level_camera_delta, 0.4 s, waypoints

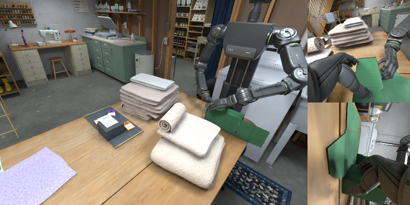R 436 610 914, -33 57 -76, 87 -14 -48, 54, tips 13 6 105, 17 72 105, 4 73 105, -11 76 102, -24 75 92. L 435 510 817, 20 87 45, 95 -5 -32, 81, tips 13 8 103, 17 -87 105, 3 -90 105, -10 -90 103, -24 -88 85. Base. Camera 654, 2 51 86, 100 -3 0

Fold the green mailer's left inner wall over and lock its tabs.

R498506476497509508486t500507500i500491500m500492500r500492500l500491500 L502509499499500497489t499498499i496512502m500500500 B500500500
